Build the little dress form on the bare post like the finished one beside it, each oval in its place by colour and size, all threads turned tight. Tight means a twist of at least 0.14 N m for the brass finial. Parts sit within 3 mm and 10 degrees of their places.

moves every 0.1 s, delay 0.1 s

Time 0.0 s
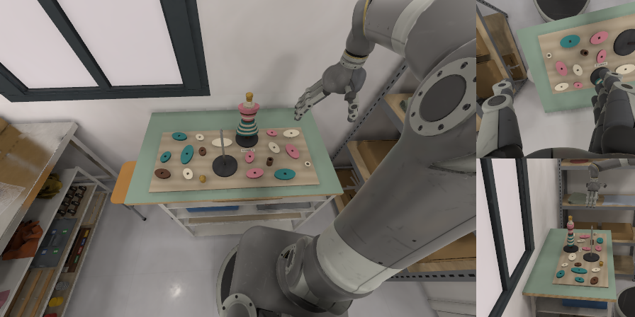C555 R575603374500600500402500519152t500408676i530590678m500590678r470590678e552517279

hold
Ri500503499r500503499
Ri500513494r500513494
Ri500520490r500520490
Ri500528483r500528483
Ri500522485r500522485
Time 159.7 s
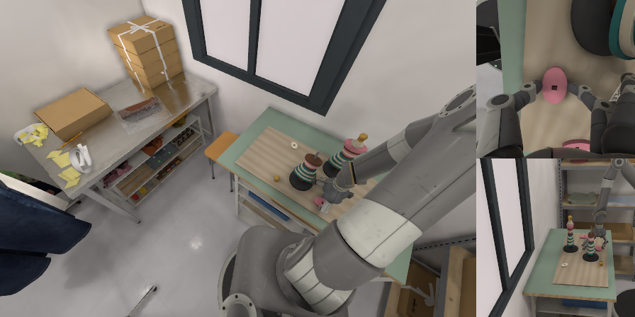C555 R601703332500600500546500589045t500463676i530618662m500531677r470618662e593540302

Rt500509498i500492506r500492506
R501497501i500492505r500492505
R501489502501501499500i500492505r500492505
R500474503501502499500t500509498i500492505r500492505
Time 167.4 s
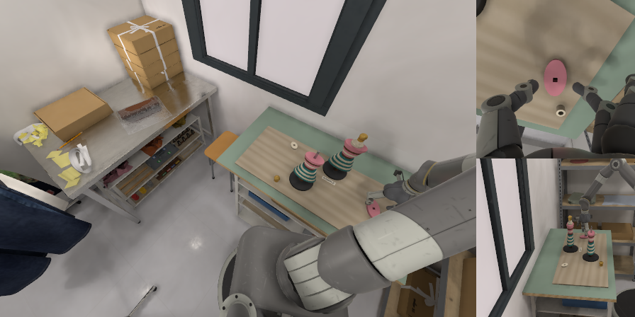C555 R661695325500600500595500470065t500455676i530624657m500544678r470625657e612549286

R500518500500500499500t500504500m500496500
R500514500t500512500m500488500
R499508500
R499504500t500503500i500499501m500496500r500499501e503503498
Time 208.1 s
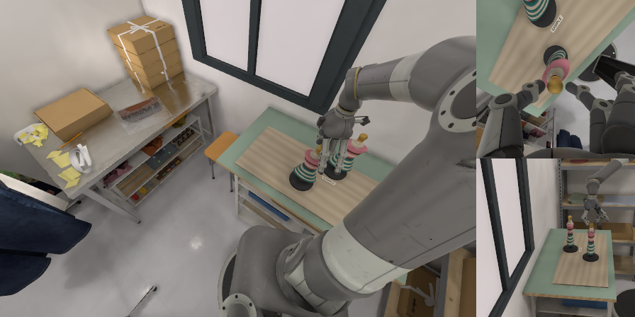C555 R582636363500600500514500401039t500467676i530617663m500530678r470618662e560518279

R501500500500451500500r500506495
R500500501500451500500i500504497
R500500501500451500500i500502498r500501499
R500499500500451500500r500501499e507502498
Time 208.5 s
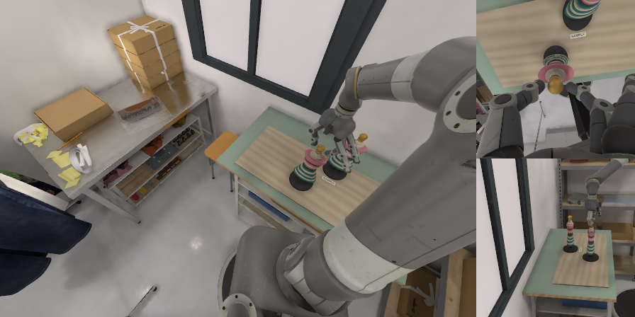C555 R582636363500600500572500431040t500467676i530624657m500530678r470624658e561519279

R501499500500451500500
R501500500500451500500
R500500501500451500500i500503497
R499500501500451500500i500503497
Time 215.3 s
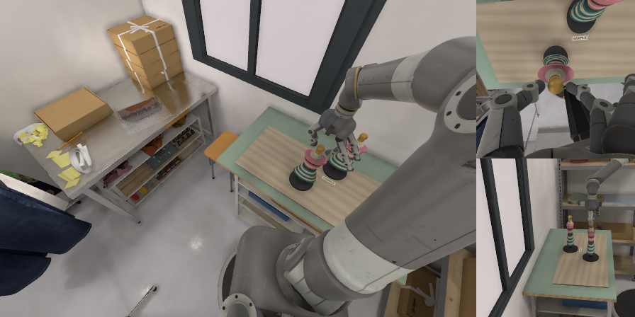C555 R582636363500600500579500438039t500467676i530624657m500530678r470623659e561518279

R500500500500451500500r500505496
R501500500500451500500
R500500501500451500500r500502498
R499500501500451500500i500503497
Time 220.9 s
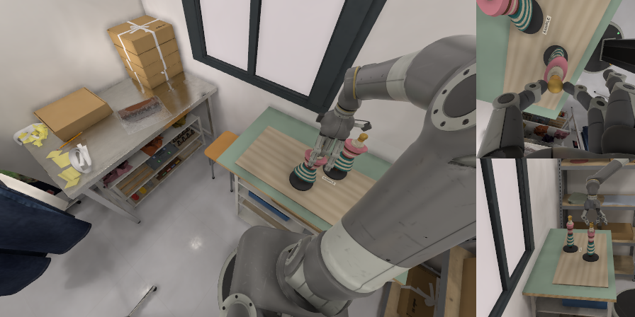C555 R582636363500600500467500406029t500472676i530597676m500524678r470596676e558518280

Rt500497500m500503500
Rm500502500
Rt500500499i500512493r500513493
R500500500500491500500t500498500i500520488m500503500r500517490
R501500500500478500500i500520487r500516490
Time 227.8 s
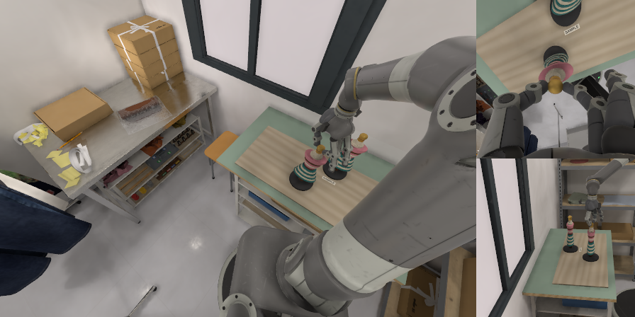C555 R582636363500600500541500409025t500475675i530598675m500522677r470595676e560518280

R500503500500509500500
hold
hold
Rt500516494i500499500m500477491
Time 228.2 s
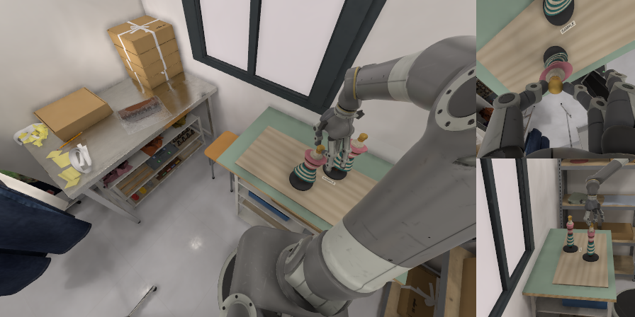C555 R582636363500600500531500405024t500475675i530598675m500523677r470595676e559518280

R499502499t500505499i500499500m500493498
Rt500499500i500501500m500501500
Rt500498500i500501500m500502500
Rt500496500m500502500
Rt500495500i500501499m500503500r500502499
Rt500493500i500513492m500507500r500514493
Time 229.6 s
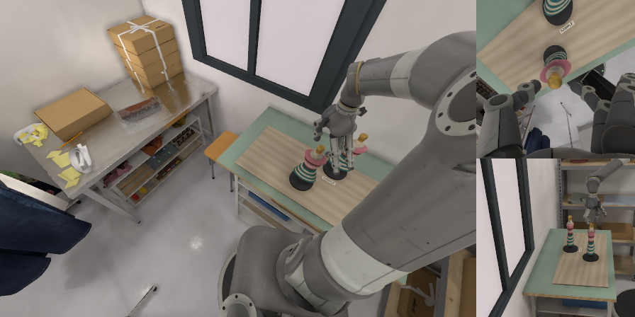C555 R582630362500600500530500405058t500459676i530620661m500540678r470623658e556517277

R490475470i500502498
R493481476
R497485488
R500492496
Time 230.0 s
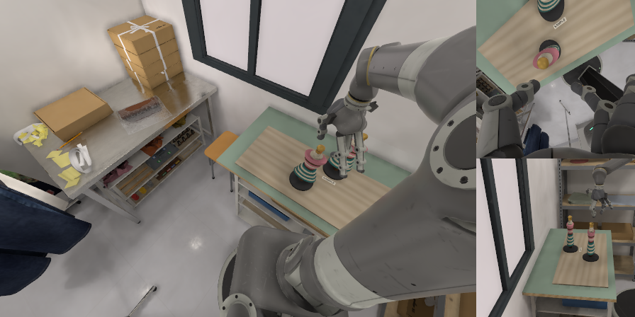C555 R578618352501600501530501405059t500458676i530625657m500540678r470624657e546515265

hold
R500500500
hold
hold
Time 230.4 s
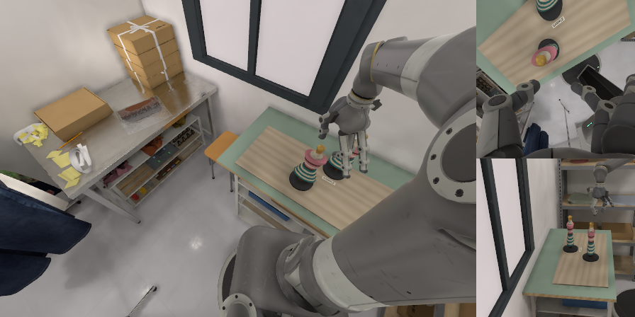C555 R578616351500600500530500405059t500458676i530625657m500540678r470624657e545515264

hold
hold
hold
hold
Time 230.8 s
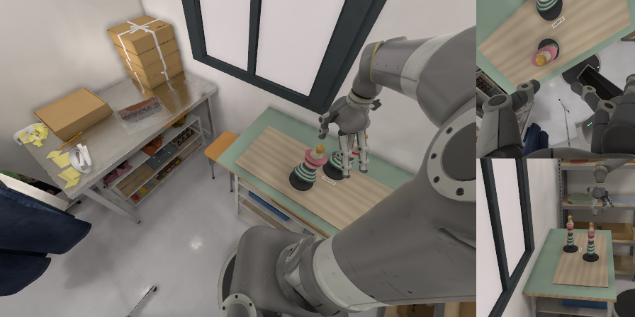C555 R578616351500600500530500405059t500458676i530625657m500540678r470624657e545515264

hold
hold
hold
hold
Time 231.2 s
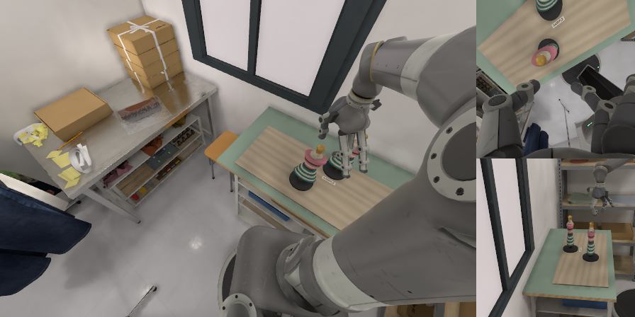C555 R578616351500600500530500405059t500458676i530625657m500540678r470624657e545515264

done
